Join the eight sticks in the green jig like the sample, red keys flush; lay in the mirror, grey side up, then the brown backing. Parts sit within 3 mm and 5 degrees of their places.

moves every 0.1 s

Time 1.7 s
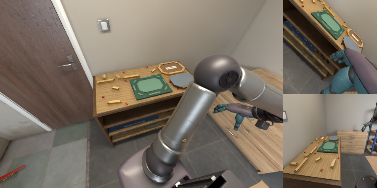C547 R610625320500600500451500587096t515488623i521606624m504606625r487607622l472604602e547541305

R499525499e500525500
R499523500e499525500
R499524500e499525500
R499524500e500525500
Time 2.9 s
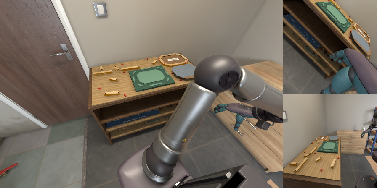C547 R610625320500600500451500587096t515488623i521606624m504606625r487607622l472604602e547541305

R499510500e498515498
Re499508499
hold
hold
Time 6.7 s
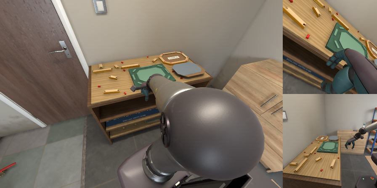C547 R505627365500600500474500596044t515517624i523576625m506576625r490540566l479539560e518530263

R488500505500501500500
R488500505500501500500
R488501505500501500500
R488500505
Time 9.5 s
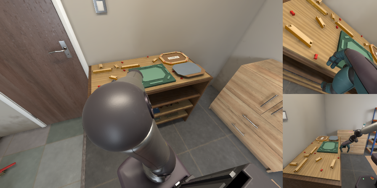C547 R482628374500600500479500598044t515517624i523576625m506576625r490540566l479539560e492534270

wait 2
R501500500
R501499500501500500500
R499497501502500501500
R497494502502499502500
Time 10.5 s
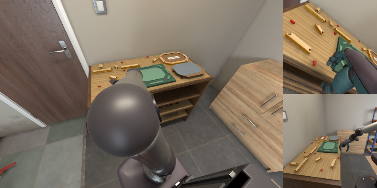C547 R479623376496600507477492597044t515517624i523576625m506576625r490540566l479539560e494533269

R488477509508497507500e510498494
R487474509509497507500e513497494
R487472510510497508500e515497494
R487469510510498508500
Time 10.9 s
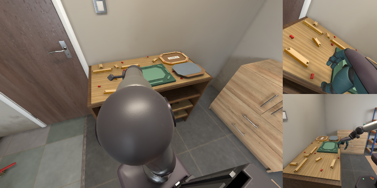C547 R474613380487598517475480595044t515517624i523576625m506576625r490540566l479539560e498532266

R488468511511498509500
R488467512511498509500
R490467512510499509500
R492468512510500509500
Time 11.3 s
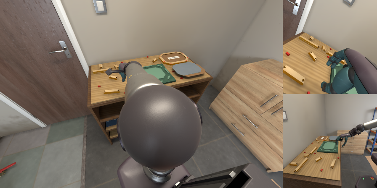C547 R469602385476593529476465591044t515517624i523576625m506576625r490540566l479539560e505531265

R493469513510501509500
R495472514509502510500
R498476515507503509500
R500480515505503508500e519497511
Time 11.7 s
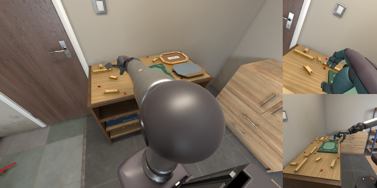C547 R467592390467586539483454587044t515517624i523576625m506576625r490540566l479539560e511530266

R501484516504504507500e518498513
R501490516502505506500e517498516
R502497516501506505500
R501503515499506503500
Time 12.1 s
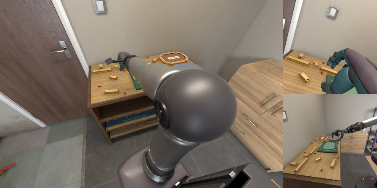C547 R467589396464583543491451587044t515517624i523576625m506576625r490540566l479539560e517530272

R501509515497506502500e507500520
R500514513496506501500e503501521
R499520512494505499500e499502522
R497525510492505497500e496502523
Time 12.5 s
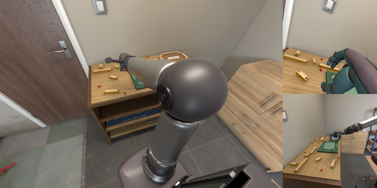C547 R467595401466585541497456590044t515517624i523576625m506576625r490540566l479539560e519530279

R495528507491504496500e494502522
R494530503491504495500e491502520
R493531500490503494500e488503519
R491531498490502493500e485503517
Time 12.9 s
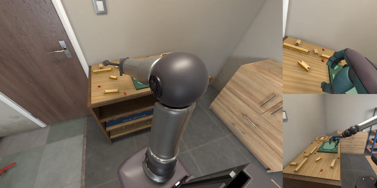C547 R465606402473591532499467594044t515517624i523576625m506576625r490540566l479539560e516530287

R490531496490501493500e482504516
R489531493490500492500e481504513
R489529491490500492500e480504511
R488527489491499492500e479504509
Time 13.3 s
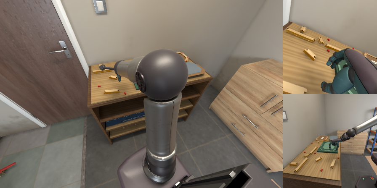C547 R461617399483596520497479598044t515517624i523576625m506576625r490540566l479539560e510532292

R488524488491498493500e479504507
R488522487492498493500e479504505
R488519487493498493500e480504503
R488517487493498493500e481505501
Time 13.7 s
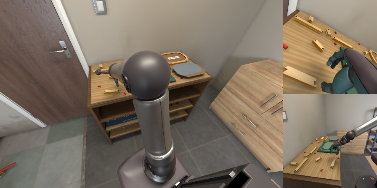C547 R456625394491599510493489599044t515517624i523576625m506576625r490540566l479539560e503533293

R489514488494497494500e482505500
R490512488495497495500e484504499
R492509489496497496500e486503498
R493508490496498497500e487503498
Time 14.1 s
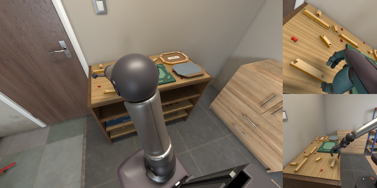C547 R453630390497600504489496599044t515517624i523576625m506576625r490540566l479539560e497534293

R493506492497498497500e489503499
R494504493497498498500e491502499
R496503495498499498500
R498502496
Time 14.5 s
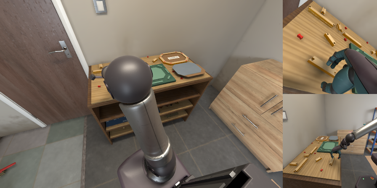C547 R451631388500600500487500599044t515517624i523576625m506576625r490540566l479539560e493535292

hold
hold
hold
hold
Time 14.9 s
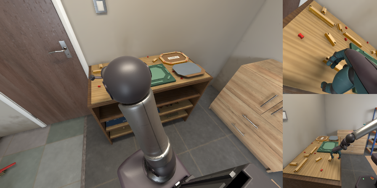C547 R451632387500600500487500599044t515517624i523576625m506576625r490540566l479539560e493535292

hold
R511499508
R520499516500499500500
R531499525
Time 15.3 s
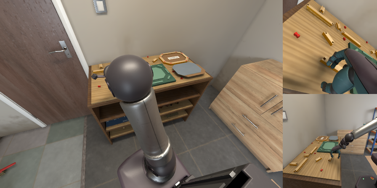C547 R455632391500600500487500599044t515517624i523576625m506576625r490540566l479539560e494536294

R534499529
R531499527
R524500520
R515500511
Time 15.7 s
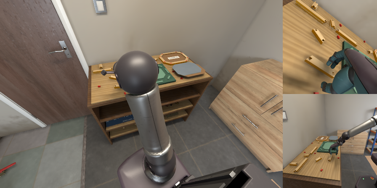C547 R464632399500600500487500599044t515517624i523576625m506576625r490540566l479539560e497536300

hold
R503499501
hold
hold
R498502503
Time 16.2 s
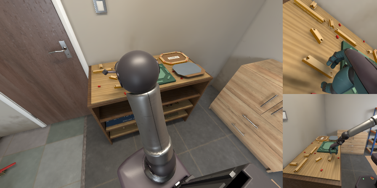C547 R466632400500600500487500599044t515517624i523576625m506576625r490540566l479539560e498536300

R495504507
R492508512
R490510514
R490515515
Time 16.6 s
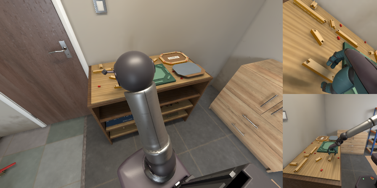C547 R463634404500600500487500599044t515517624i523576625m506576625r490540566l479539560e495539304

R491519513500500501500
R494520508
R497518504
R500514500
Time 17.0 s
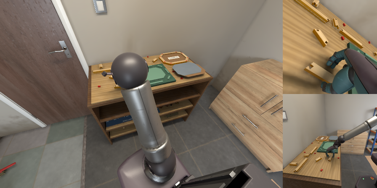C547 R460641407500600500487500599044t515517624i523576625m506576625r490540566l479539560e492542310

R501511500
R501507499
R501505500
R501505499
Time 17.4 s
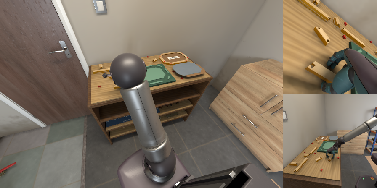C547 R460643408499600500487500599044t515517624i523576625m506576625r490540566l479539560e491543311

R501506499
Rm500501500
Rt500501500m500502500
Rm500502501
hold
Rt500502501i501501501m500502501
R501505499
R501501499
R501497499
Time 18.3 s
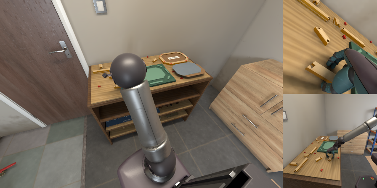C547 R460643408499600500487500599044t515517625i524576626m506576625r490540566l479539560e491543311

R501494499
R501492499
Rt500499500m500499500
R501496499t500499499i500500499
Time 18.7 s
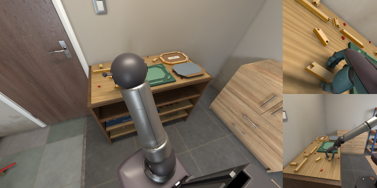C547 R460641408500600500487500599043t515518625i524577626m506577626r490540566l479539560e491542310

hold
hold
hold
Rt500505500i499495500m500494499
hold
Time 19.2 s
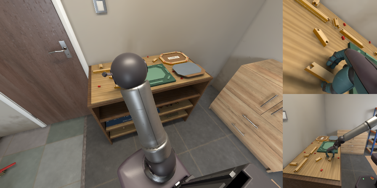C547 R460641408500600500487500599039t515520624i524574625m506573625r490540566l479539560e491542310

Rm500495500
Rt500503500i500496500m500496500
Rt500503500i500496500m500496500
Rt500503500i500496500m500495500
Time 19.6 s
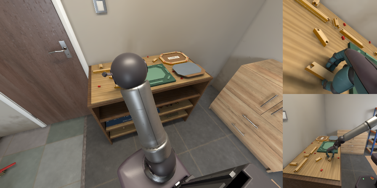C547 R460641408500600500487500599029t515524624i523569625m506568625r490540566l479539560e491542310

Rt500504500i500496500m500495500
Rt500504500i500496500m500495500
Rt500504500i500496500m500495500
Rt500504500i500496500m500495500
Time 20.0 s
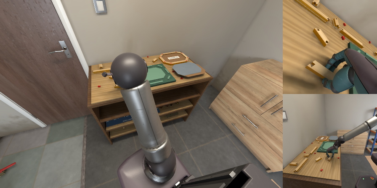C547 R460641408500600500487500599021t515527625i523564625m506563626r490540566l479539560e491542310

Rt500499500i500496500m500501500
Ri500496500
Rt500509498i500498499m500495498r500500499l500500499
Rt501518495i499495498m500491497r500500497l500500497
R501498499t502524493i499492497m499488496
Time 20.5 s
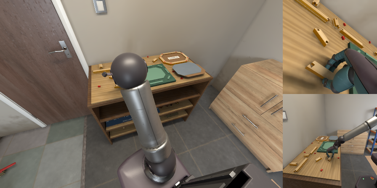C547 R460641407500600500487500599019t515527624i524563625m507562625r490540565l479539559e491542310

R501488500i499491497r500500497l501500497
R502475501500501500500m499489495r500500497l501501498
R507463505500508500500r500500497l501501498
R514460511500518500500r500500497l500500498
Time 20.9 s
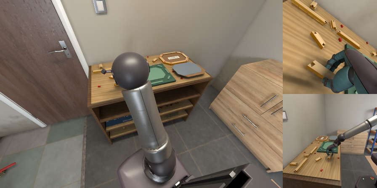C547 R461634408500600500489500599018t515528624i524562625m506562625r490540561l479540555e493541307

R523470520500532500500
R531484528500544500500i498491497r500500497l500500498
R536494532500551499500
R538498534500554499500
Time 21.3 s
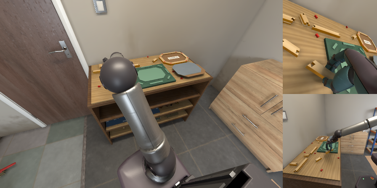C547 R470627417499600499535501593018t515528624i523562625m506562625r491540558l479540553e483545309

R539499533501554499500r499501498l500501499
R538500533501553499500
R534500529500548500500
R529502524500540500500r500502499l500501499
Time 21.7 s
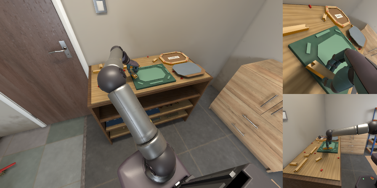C547 R483627429500600500585500553018t515528624i523562625m506562625r490541557l479541552e474562324

R520508515500527500500
R512513508500515500500
R505511503
hold
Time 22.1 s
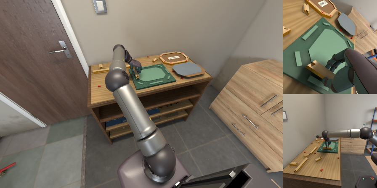C547 R488630433500600500595500530018t515528624i523562625m506562625r490542556l478542551e475571334

hold
R501500499
hold
R501501499
R501504498500498499500
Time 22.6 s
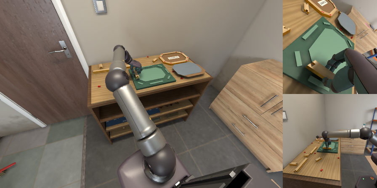C547 R488631433500600500595500531018t515528624i523562625m506562625r490542556l478542551e475571334

R501509497499497498500
R500511497499497498500
R500511498
R500508499
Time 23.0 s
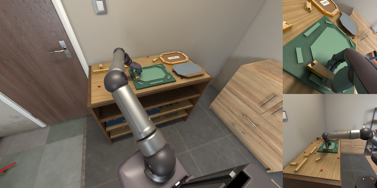C547 R488635432502600499594498533018t515528624i523562625m506562625r490542556l478542551e474572333

R500506499
R500504499
R500504499
hold
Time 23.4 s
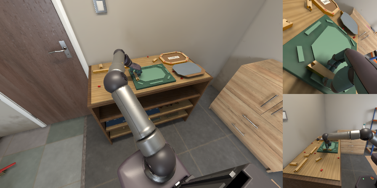C547 R488637432502600499594498533018t515528624i523562625m506562625r490542556l478542551e473572333

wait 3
Rt501516496i499493498m500492497
Rt500505499i500498499m500497499
R501499499t500499500i500501500m500501500
R500496499t500497500i500503500m500503500
R500487499t500495500i500505500m500505500
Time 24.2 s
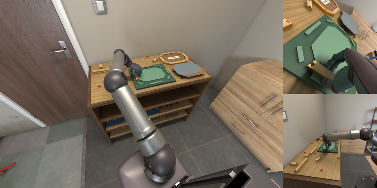C547 R488637432502600499594499533022t515526624i523564625m506564626r490542556l478542551e473572333

R497477499500498500500t500494500i500507500m500509500r500500503l501498502
R484474497500490500500t500496500m500507500r500499504l501498505
R467479495500479501500t500499500m500504500r500498507l500499504
R449487492500468501500r500500504l500499503
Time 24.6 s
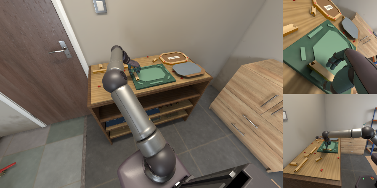C547 R483629431502600499590499544035t515522624i523571625m506572626r490541560l479540555e473568330

R439494491500462501500r500500503
R433498490501458501500r500500502l500500502
R432500490501458501500l500500502
R439500491501462501500r500500502
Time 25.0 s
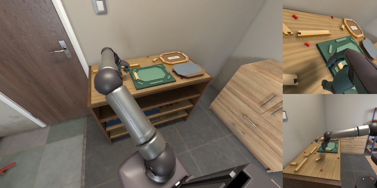C547 R460628429501600500559500581034t515522624i523571625m506572626r490541564l478539557e471561320

R450501492500469501500r500500502l501500502
R466505495500478501500
R480508497500487501500r500499501
R492507499
